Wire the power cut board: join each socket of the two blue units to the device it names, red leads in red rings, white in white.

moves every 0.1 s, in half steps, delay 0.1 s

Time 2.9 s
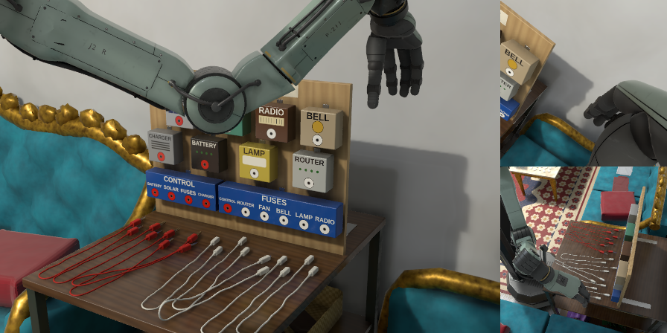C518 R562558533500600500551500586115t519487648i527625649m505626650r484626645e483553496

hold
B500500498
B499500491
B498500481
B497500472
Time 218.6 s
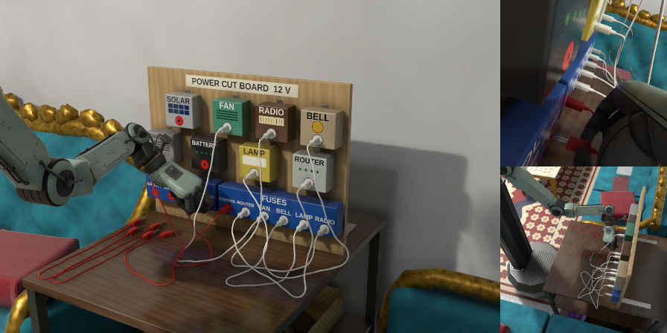C518 R461657629522595524581496442001t523541628i525569631m508554576r486552568e391606549

R503500505512498492500t503523488i505477485
R504500509525498486500t503524487i505476484
R502500510527498483500
R504496514529496482500
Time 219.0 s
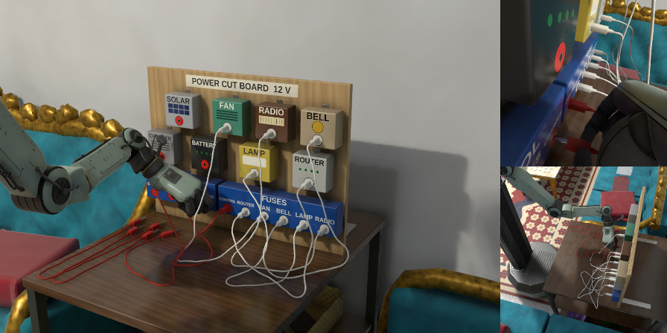C518 R462657631529588537582497443001t522542628i524569632m508554576r486552568e388610543

R506496517529496482500
R507498519526496484500
R507500521517500490500
R511498524506504495500
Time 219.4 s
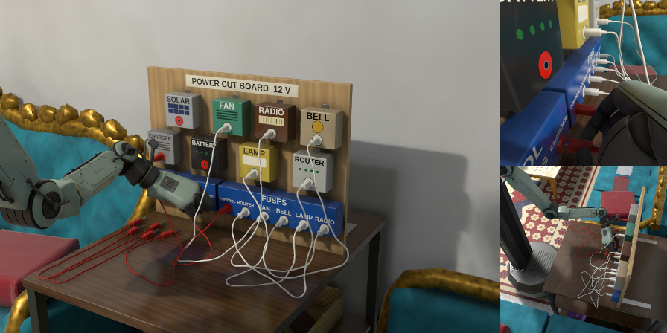C518 R464657634538577552582498443000t522542628i524569632m508554576r486552568e386614538

R514498529502506499500
R515500533500506500500
R511498524
hold
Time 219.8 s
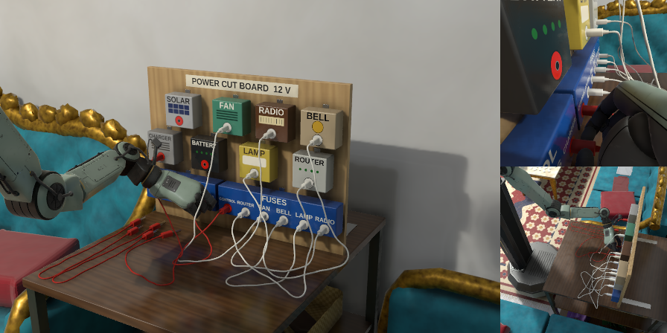C518 R465657636540577550580497440000t520542627i524569632m508554576r486552568e387611543

hold
R504498509t505521489i505477485m500500501r500499501
R501498502500500500500t504512495i503487492m500499506r500498505
R500500500t502501500i500500498m500499510r500499506
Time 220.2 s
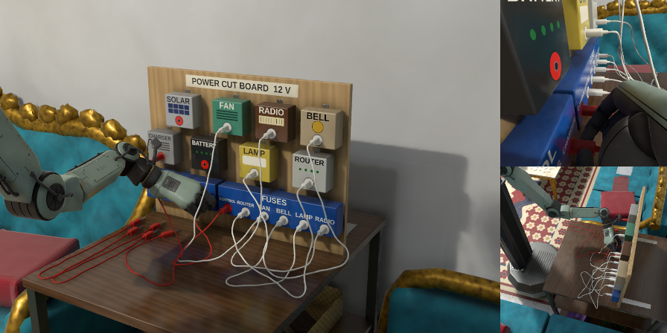C518 R465657636540576551580498440000t521542628i525569632m508554577r487551569e387611542

R500496500t501497501i499505499m500501509r500497509
R492478488m500500507r500498508
R482462471t501497501i499503499m500500503
R467462447i500501500m500500502
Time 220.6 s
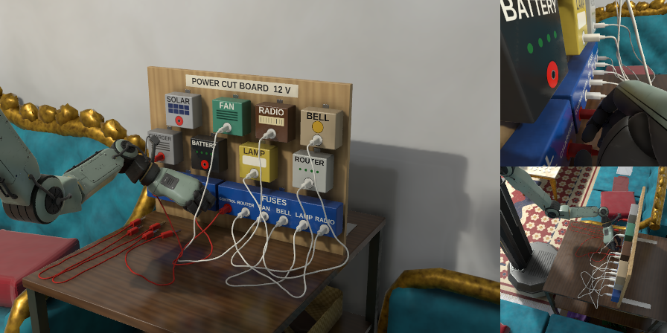C518 R463652633540576551580498440005t522539629i524574631m508553588r487548579e385614539

R455468431t501500500m500500502
R443482425
R438494428t500501500i500499500
R432504435
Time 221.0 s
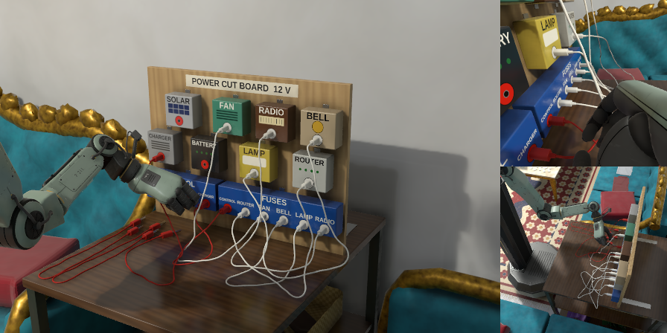C518 R451647618540576551580498440006t523539629i524574631m508553589r487548580e378622523

R427512448
R424528480
R428544511499502503500
R448546531495508509500
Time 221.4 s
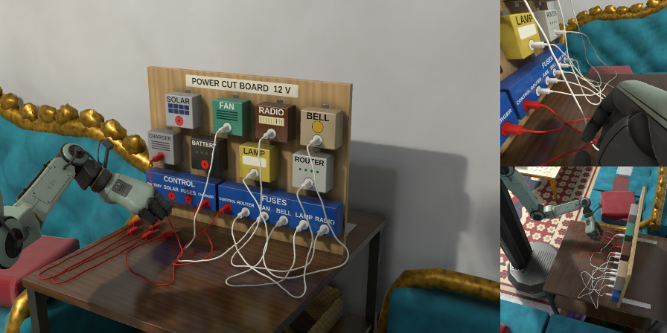C518 R435653612540576551580498439005t522539629i524574631m508553589r487548580e372624516

R473538537492514515500
R491528537490518520500
R501524535488522526500
R504520533488522526500
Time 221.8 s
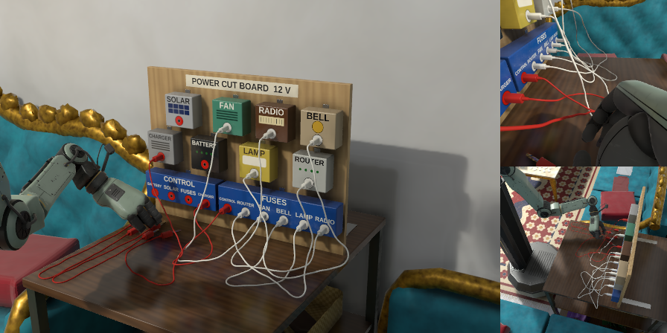C518 R432660620535585539570504429005t522539629i524574631m508553589r487548580e375619532

R506518532489520523500
R505510520493512514500
R503502505496504506500
R499500498499500503500
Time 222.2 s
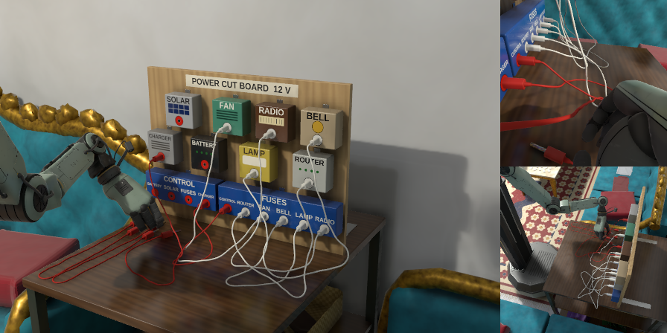C518 R433663624529590531562507422005t522539629i524574631m508553589r487548580e378612543

hold
R504500503
R520506519500504500500
R534512535500508500500
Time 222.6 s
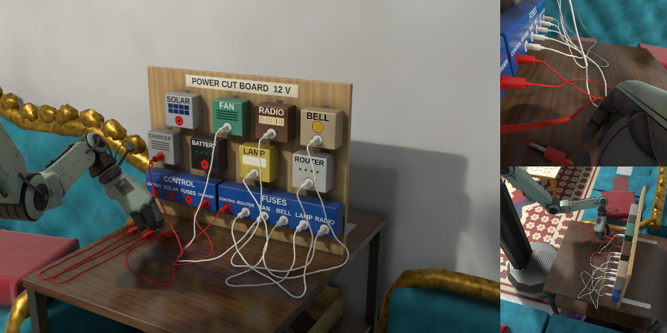C518 R434664626529590531561507421005t522539629i524574631m508553589r487548580e379611546

R529522529500508500500
R516534515
R506538504
R500538500
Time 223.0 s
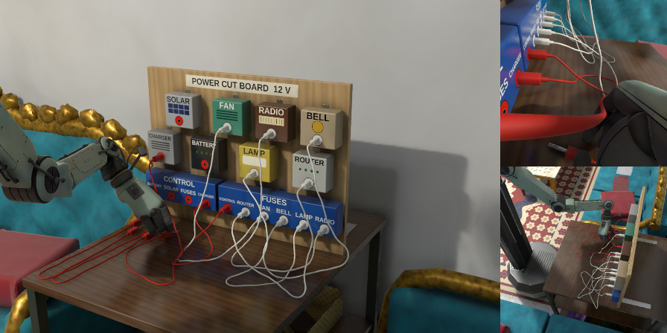C518 R439671630530591530558507419005t522539629i524574631m508553589r487548580e382605553

R500530500
R501522502
hold
hold
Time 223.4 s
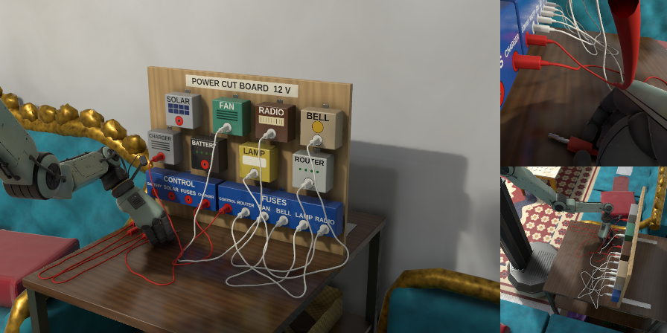C518 R439676630530590530558507419005t522539629i524574631m508553589r487548580e382604554

R499500498
hold
hold
Rt500501500i500498500
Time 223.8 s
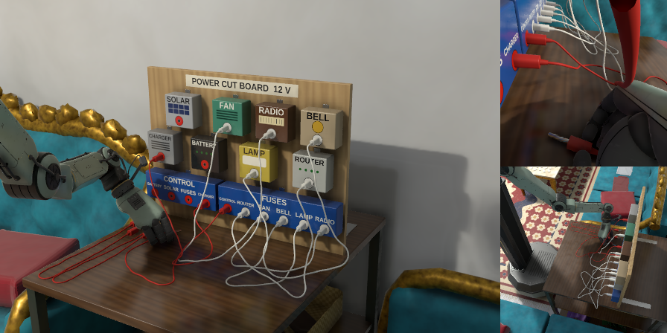C518 R439676630530590530558507419005t522539629i524574631m508553589r487548580e382604554

Rt500504500i501495500
Ri501495500
Rt500500499i500499499
Rt501509495i501491495m500499498r500500498
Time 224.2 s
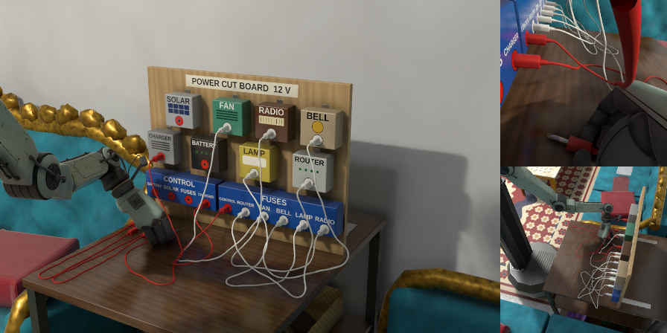C518 R439676630530590530558507419002t522540629i524571631m508553589r487548580e382604554

Rt502517491i503484491m500500496r500500496
Rt503522488i504480488
Rt503521489m500500496r500500496
Rm500500496r500500497
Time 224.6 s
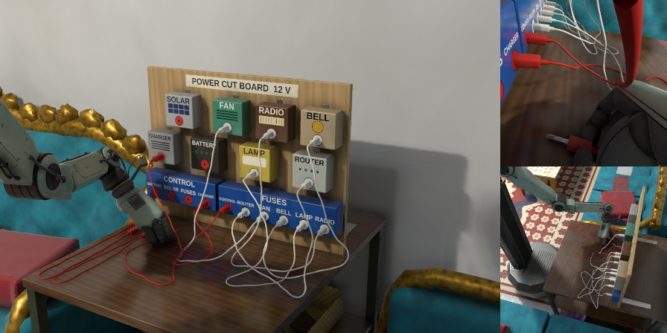C518 R439676630530590530558507419000t523542628i525570631m508553585r487548575e382604554

Rt502516492i503483491m500500496r500500497
Rt501512494i502487493m500500496r500501497
Rt501509496i502490495m500500496r500501497
Rr500501497
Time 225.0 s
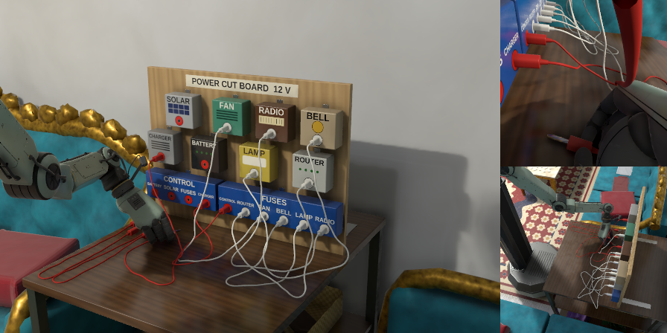C518 R439676630530590530558507419000t522542628i525570631m508553580r487549571e382604554

Rm500500497r500501497
R500496500
R497486499m500501498r500501498
R496470497
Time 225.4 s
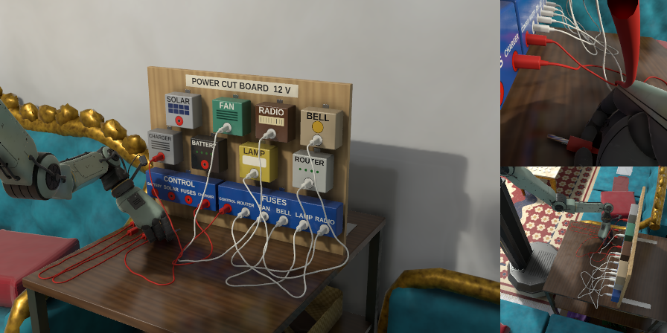C518 R439674630530590530558507419000t522542628i524570631m508553577r487550568e382605553

R492450493
R489442490500496500500t501510495i502489494r500501499
R493454490498486496500t502512494i503487493
R501466493497476493500t502515493i503485492
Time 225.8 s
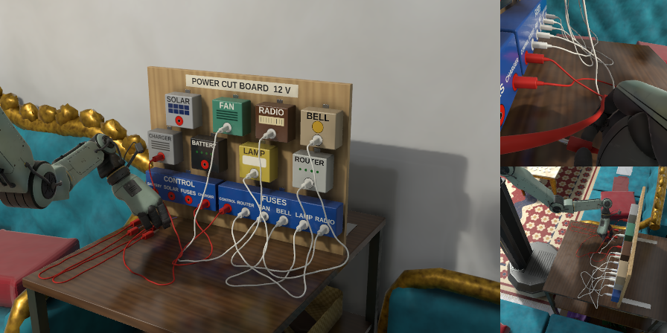C518 R437663628529590531562507422001t522542628i524570631m508554576r487551567e380609548

R506472493496470491500t502517491i503483490
R507472492496470491500t502519490i503481489
R507474492496470491500t503521489i503479487
R511480495495472494500
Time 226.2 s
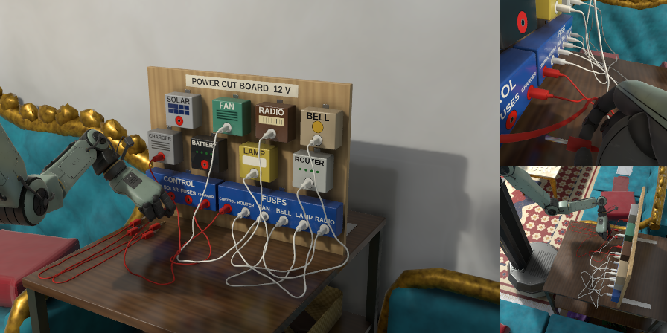C518 R438657627527590535579500439000t522543628i525570631m508554576r487552567e378615539

R524494504497482495500t503519490i503481488m500500499
R529504511499492498500t502515493i503485491r500501500
R517504508t501511495i502488494m500501498r500501499
Rt502514493i502486492m500500499
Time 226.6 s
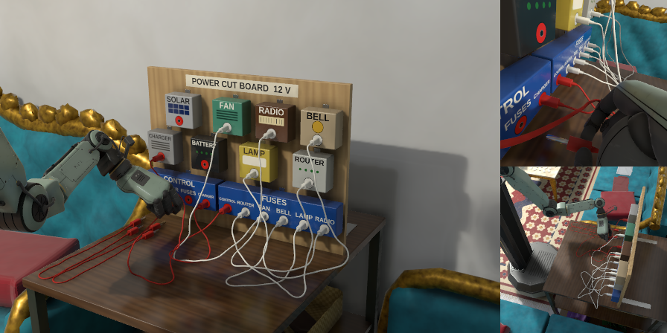C518 R443657628526590535584497446000t522543628i526570631m508554575r486552567e380615538

R499500498501500497500t502516492i502483490r499500500
Rt503518491i503482489m500500501r500499501
Rt503520489i504480487
Rt503521488i504479486
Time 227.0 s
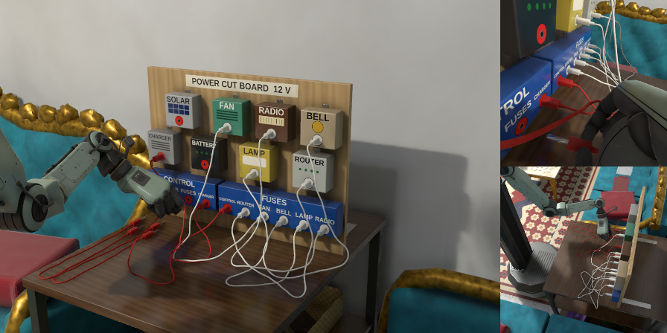C518 R442657628527590536584497446000t522543628i524570631m508554575r486552567e379615537

hold
R502500504
R509500515501502502500
R517500527499504503500
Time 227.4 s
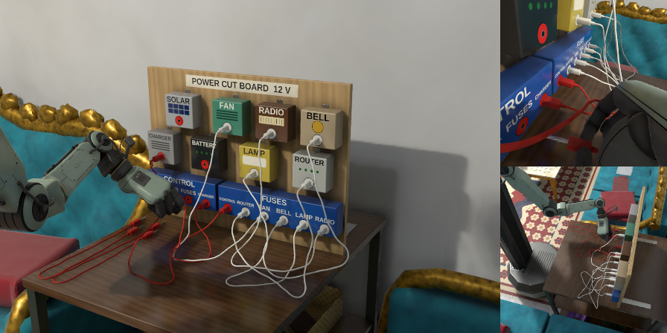C518 R443657629526590536584497445000t522543628i525570631m508555575r486552567e380614539

R520500533498506501500
R518500529498506501500t503519490i503480488
R511500519t502515492i502484491m500500499r500501499
R507498510t502511495i502488494
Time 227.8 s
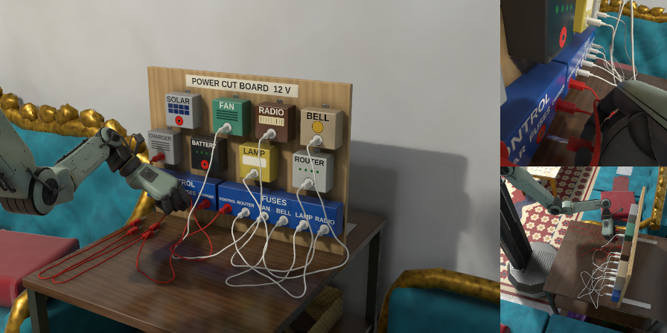C518 R447657635527590534582497442000t522543628i524570631m508554575r486552567e383609547

R505498506t502510495i502489494
R506500508
R504502509m500500501r500500501
R504500509
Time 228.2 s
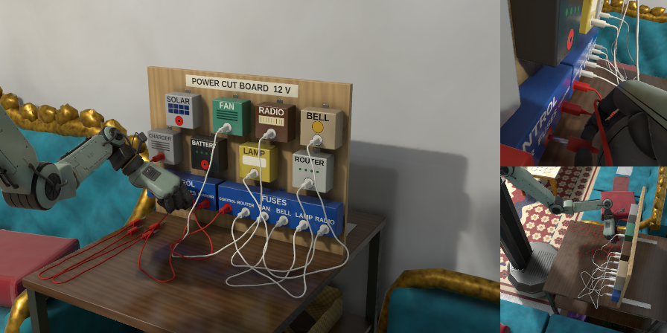C518 R448657637527590534582497442001t522542628i524570631m508554575r486552566e384608549

hold
hold
hold
hold
R503500507512498492500
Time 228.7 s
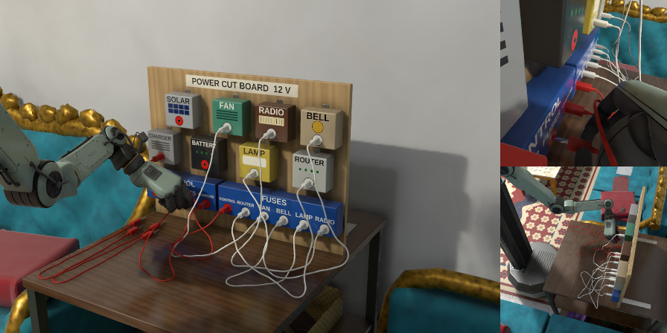C518 R449657638527590534582497442001t522542628i524570631m508555575r486552567e384607550

R509500514524496485500t501511495i502488494r500499500
R509498515529494482500t502513494i503487493
R508496518527494483500t502515493i503484491
R505498515517496490500t503518491i503482489
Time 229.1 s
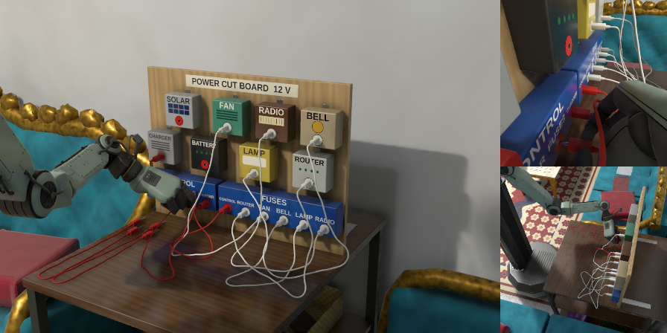C518 R451656641536579551583498445001t521543628i525570632m508555575r486552567e382612543

R503498512t504520489i504480487
R506498517502502499500t505522488i505478486
R512498525500504500500t505524487i505476484
R515500533500506500500
